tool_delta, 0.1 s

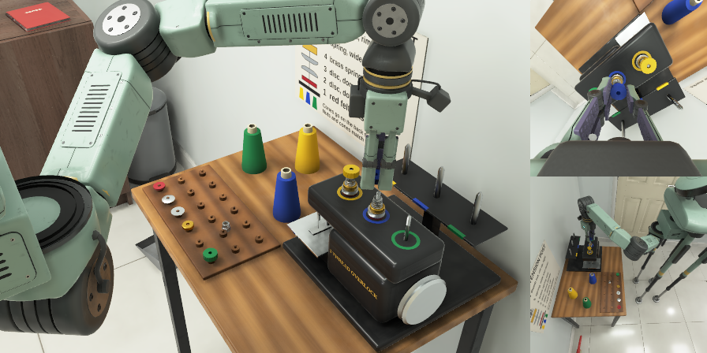R 150 491 670, 0 100 0, 14 0 99, 24. Base. Camera 715, -2 59 80, 100 3 0

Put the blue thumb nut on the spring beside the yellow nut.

R495498509500500483495 B500500500
